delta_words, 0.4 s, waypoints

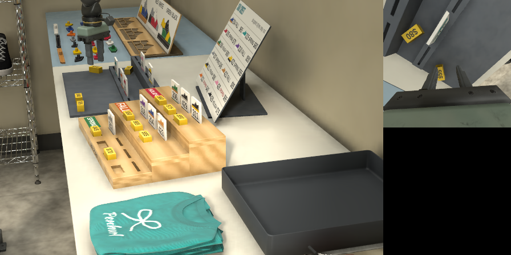R -343 550 2142, 0 100 0, -56 0 -83, 42. Base. Camera 612, -1 35 94, 100 2 0

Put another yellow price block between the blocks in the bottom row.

R left 7 down 2 away 32 ccw 3
